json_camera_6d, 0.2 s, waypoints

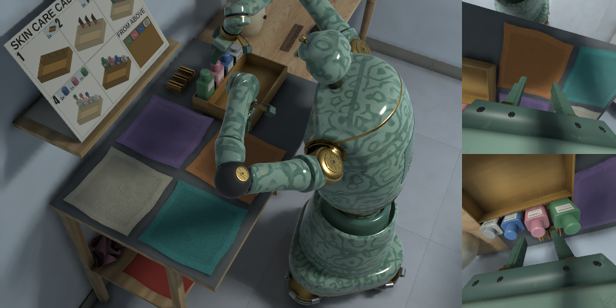R -42 -338 1896, -29 45 85, -51 68 -53, 50. L 31 -58 1682, -1 61 79, -47 70 -54, 50. Base. Camera 1481, 1 -61 -79
{"right": {"position": [-0.042, -0.338, 1.896], "rotation": [0.809, 0.587, -0.029, -0.509, 0.676, -0.532], "gripper": 0.050}, "left": {"position": [0.031, -0.058, 1.682], "rotation": [0.884, 0.374, -0.281, -0.468, 0.700, -0.540], "gripper": 0.050}, "base": [0.000, 0.000, 0.000]}

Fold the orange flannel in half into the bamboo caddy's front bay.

{"right": {"position": [-0.021, -0.326, 1.879], "rotation": [0.764, 0.632, -0.125, -0.600, 0.626, -0.499], "gripper": 0.050}, "left": {"position": [0.030, -0.054, 1.684], "rotation": [0.812, 0.465, -0.352, -0.583, 0.643, -0.497], "gripper": 0.050}, "base": [0.000, 0.000, 0.000]}
